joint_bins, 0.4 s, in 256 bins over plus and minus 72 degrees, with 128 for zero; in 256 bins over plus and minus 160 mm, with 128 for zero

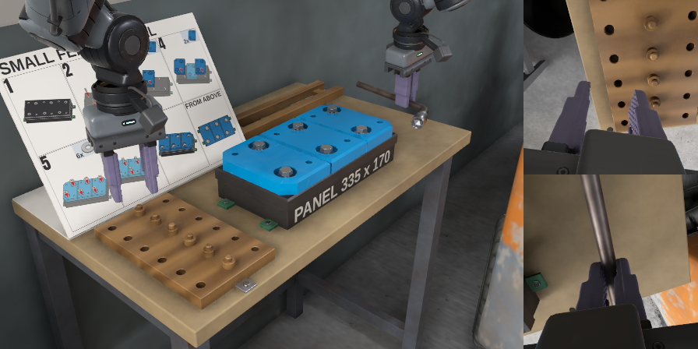R joints -42 9 2 102 -2 -58 12, 144 -335 65, 4 -13 -99, -10 -99 13, 13. L joints -20 48 -25 105 -48 -50 66, 204 316 112, 0 0 -100, -34 -94 0, 40. Torso joints 727. Base. Camera -400 700 511, 60 -64 -48, -74 -68 -1

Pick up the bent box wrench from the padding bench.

132 156 64 132 213 145 80 0 128 128 128 128 128 128 128 108 128 128 128 128
